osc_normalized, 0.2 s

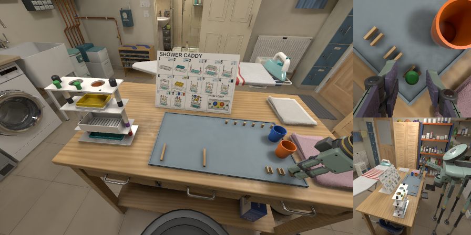R 520 -369 57, 17 17 -97, 70 -71 0, 36. Base. Head 8 42. Camera 238 12 492, 73 10 -68, 14 -99 0

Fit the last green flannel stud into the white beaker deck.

[0.000, -0.001, -0.040, 0.000, 0.000, 0.000, 0.82, 0.000, 0.000, 0.000, 0.000, 0.000]
